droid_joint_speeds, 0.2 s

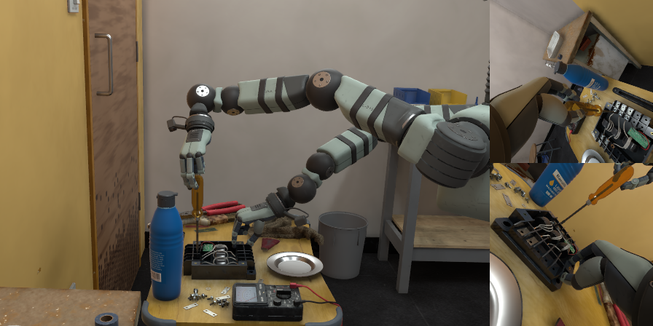R joints 88 -19 61 61 18 21 -59, 523 265 31, 22 22 -95, 64 70 31, 7, tips 13 25 104, 13 51 106, 6 38 53, -9 36 46. L joints 112 -8 -36 48 29 -88 69, 555 391 207, -18 -4 -98, 44 -90 -5, 16, tips 13 -24 104, 20 -51 105, 5 -55 105, -9 -36 47. Torso joints 548. Camera -260 1230 566, 61 -75 -26, -77 -63 3

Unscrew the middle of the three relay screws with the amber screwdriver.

[0.00, -0.01, 0.00, -0.01, 0.00, 0.00, 0.00, 1.00, 0.000, 0.000, 0.000, 0.000, 0.000, 0.000, 0.000, 0.000, 0.000, 0.000, 0.000, 0.000, 0.78, -0.23, 0.61, 1.37, -0.17, 1.70, -0.75, 0.98, 0.000, 0.000, 0.000, 0.000, 0.000, 0.000, 0.000, 0.000, 0.000, 0.000, 0.000, 0.000, 0.000]
